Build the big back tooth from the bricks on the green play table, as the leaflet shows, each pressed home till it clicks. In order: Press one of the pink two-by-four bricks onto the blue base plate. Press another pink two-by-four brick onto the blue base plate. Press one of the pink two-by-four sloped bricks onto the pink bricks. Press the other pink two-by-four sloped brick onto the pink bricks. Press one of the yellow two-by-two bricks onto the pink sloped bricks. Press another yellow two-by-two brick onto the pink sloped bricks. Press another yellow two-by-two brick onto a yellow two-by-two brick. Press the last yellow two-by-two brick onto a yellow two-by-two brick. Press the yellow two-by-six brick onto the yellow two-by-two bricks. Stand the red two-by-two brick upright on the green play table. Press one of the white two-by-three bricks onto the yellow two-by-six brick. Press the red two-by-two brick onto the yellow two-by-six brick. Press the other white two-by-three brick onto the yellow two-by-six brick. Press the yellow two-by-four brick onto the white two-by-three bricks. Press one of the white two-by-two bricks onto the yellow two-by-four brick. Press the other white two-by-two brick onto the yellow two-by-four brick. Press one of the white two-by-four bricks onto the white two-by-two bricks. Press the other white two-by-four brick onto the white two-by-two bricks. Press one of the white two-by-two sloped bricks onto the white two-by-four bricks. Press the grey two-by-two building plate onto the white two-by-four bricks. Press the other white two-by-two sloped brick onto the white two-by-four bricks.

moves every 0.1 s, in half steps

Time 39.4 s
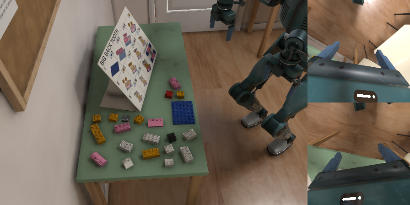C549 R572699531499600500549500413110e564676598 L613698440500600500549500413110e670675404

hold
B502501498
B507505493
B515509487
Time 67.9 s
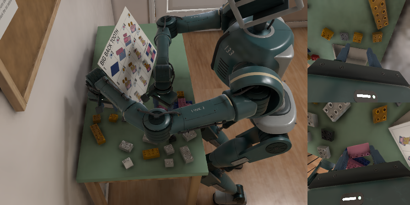C549 R502728439500600500428500569063e509676513 L447725440505598519403500524052e497670377

R524498519500566500500 L500526500
R524500519501566498500
R525502517501564498500
R525504517500560500500 L500500500
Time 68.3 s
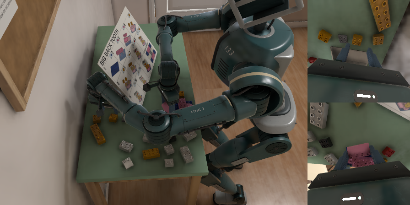C549 R508728443500600500468500595063e510678517 L447728440505598519403500524052e497672377

R523508516502552501500
R523516516502538499500
R521524516501526498500
R512526509500512500500
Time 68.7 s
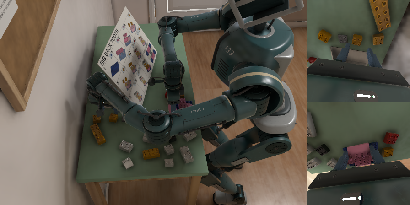C549 R512731446500600500497500600063e511682520 L447728440505598519403500524052e497672377

R505522503
R500514500500500500500
R500508500
R500504500
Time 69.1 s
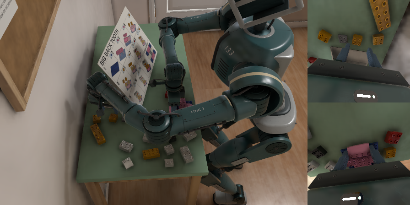C549 R513734446500600500498500600063e512683521 L447728440505598519403500524052e497672377

hold
hold
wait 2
R509502498
R517504498
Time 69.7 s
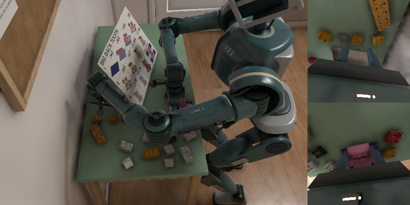C549 R513735446500600500498500600063e512684521 L447728440505598519403500524052e497672377

R516506500
R508508500
R502508501
R500508500
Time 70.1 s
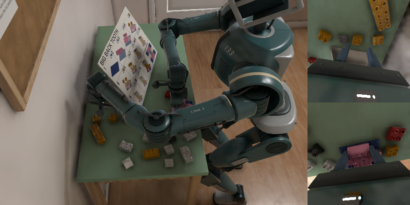C549 R516736446500600500498500600063e512685521 L447728440505598519403500524052e497672377

R500510500
R500512500
R500516500
R501522502
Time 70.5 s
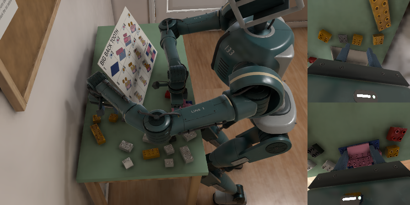C549 R516737446500600500498500600063e512685521 L447728440505598519403500524052e497672377

R501526502501500498500
R501526502
R501526502
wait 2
R502520501 L502510499
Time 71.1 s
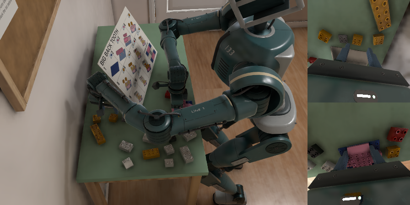C549 R516738446500600500498500600063e512685521 L447728440505598519403500524052e497672377

R500512500 L506520500
R500508500 L509530498
R500504500500500500521 L507534498
R500502500 L502538499
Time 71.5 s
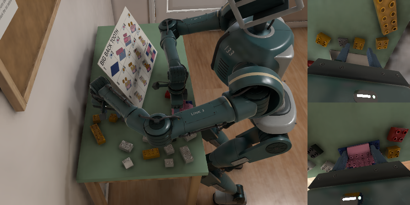C549 R516738446500600500498500600068e512685521 L449734440505598519403500524052e498675376

L502536501500500500468
L500524500
L500514500
L500506500
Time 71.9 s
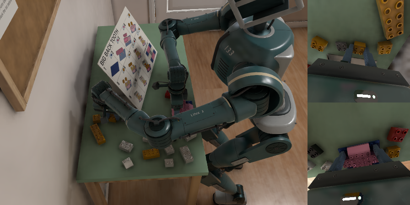C549 R516738446500600500498500600084e512685521 L449739440505598519403500524031e498677376

hold
hold
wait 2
R500490500 L500490500
R499474502 L500472500
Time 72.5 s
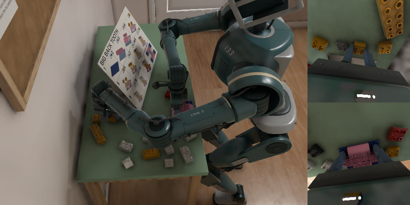C549 R516737446500600500498500600084e512685521 L449738440505598519403500524031e498677376

R497450510 L504444501
R494434523 L512420503e496460491
R486430552 L530400506e498448483
R479436581 L551394509501498498500e505450472
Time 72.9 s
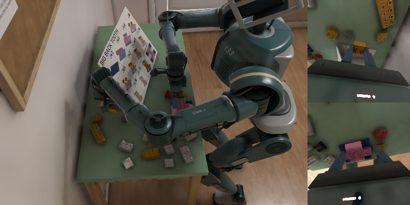C549 R514723454500600499498501600084e511679526 L453720441504598519403499524031e498669373

R475456603 L575408513501492498500e509458467
R473474611 L596426519501490498500e513464464
R474488607 L614448522500488500500
R478494591 L618466523500486500500
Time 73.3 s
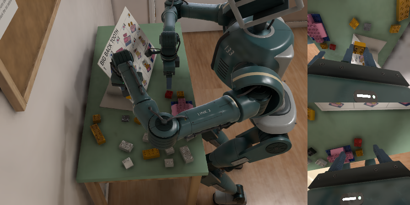C549 R508718476500600499498501600084e518675547 L474706445502598519401499516031e501662366

R482498576 L624482522501486498500
R486500560 L628492525501486498500
R489500541 L628504525501486498500e499490502
R493500525 L628516525501486498500
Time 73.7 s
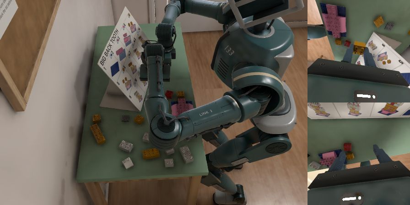C549 R505718487500600500498500600084e525674558 L500705449500598520400499506031e502660364

R497500512 L624532522501486498500
L616548522501488498500
L591566517
L567576513501498498500
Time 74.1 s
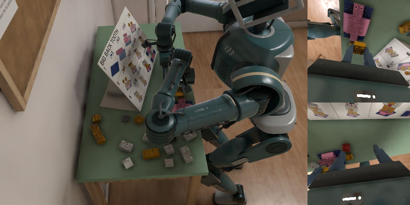C549 R505718488500600500498500600084e526674559 L521716453499598519400499499031e499663370

L537572508
L522564504
L508546500
L502528501
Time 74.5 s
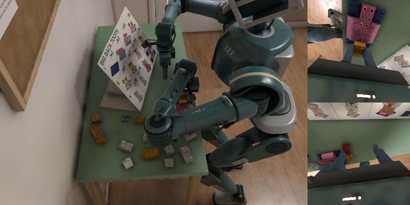C549 R505718488500600500498500600084e526674559 L525728454500598520400500499031e498671373

L498516499
L500508500
L500504500
Le499492504
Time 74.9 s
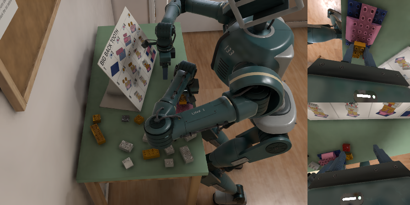C549 R505718488500600500498500600084e526674559 L525730454500598520400500499031e499672373

hold
hold
hold
L498506499
L498512499500498500500
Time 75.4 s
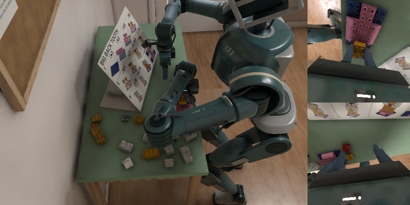C549 R505718488500600500498500600084e526674559 L525730454500598520400500499031e498672373

L500514500
L500512500
L501510498
L501512498
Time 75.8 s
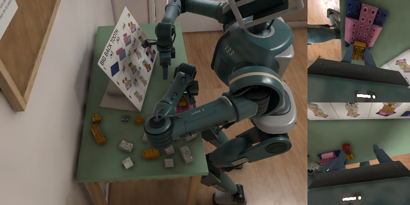C549 R505718488500600500498500600084e526674559 L525732454500598520400500498031e499673373

L501516496
L501520496499500498500
hold
hold
